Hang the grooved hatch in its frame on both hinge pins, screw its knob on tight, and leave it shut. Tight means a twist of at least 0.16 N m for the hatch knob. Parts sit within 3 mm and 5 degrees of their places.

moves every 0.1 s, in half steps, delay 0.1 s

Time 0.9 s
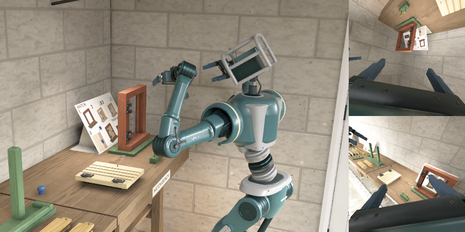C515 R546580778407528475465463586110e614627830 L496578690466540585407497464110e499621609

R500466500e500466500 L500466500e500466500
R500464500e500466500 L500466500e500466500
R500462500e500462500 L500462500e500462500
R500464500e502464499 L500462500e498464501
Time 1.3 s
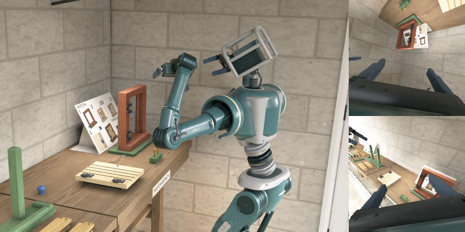C515 R546571778407528475465463586110e614619830 L495569690466540585407497464110e499614609

R500460500e502460499 L500460500e498460501
R500460500e503460500 L500462500e498462501
R500472500e504472499 L500472500e497474505
R500488500e504488499 L500486500
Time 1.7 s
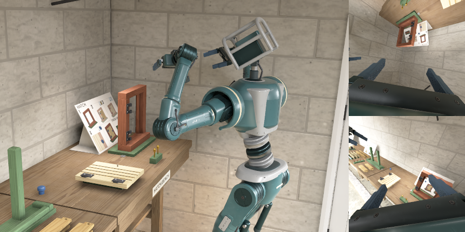C515 R546563778407528475465463586110e614610830 L496560689466540585407497464110e499605609

hold
hold
hold
hold
hold
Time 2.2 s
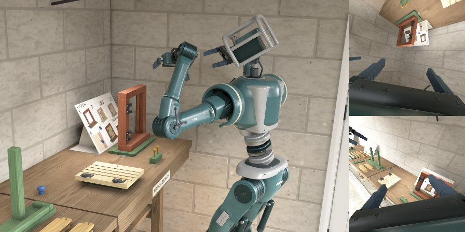C515 R546562778407528475465463586110e615609830 L496559689466540585407497464110e498604610

L500500500 B505498507
B514494521
B526490537
B536486551
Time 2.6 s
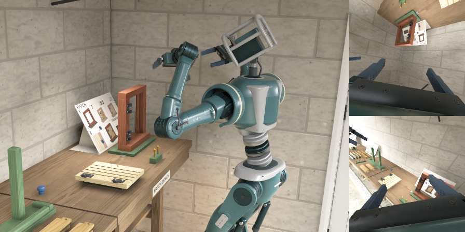C515 R541562779408528471462462584110e610609833 L495559688462540584408497460110e499604609

B544484561
B547483566
B547483567
B544484563
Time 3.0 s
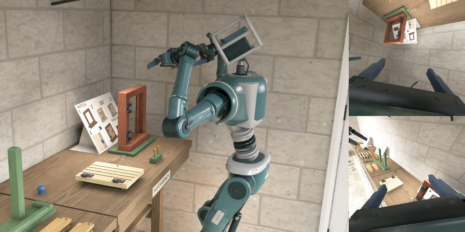C515 R516562785415528455447463576110e577609849 L487559687447540575417497444110e507604610

B538486554
B529489542
B518493526
B507498510
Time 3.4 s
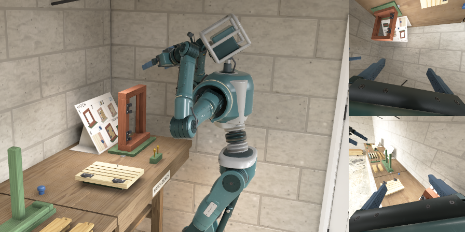C515 R495562786423528442436463567110e543609858 L482560685437540566427497432110e514604611

hold
hold
hold
hold
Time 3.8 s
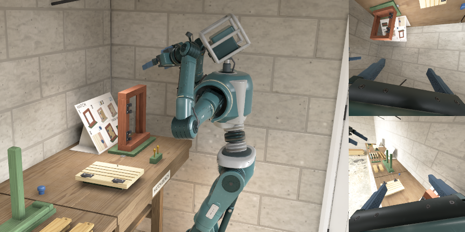C515 R495562785424528442435462567110e539609859 L482559684436540566427497431110e514604611

hold
hold
hold
R497504497499498498500
R494510487498492491500
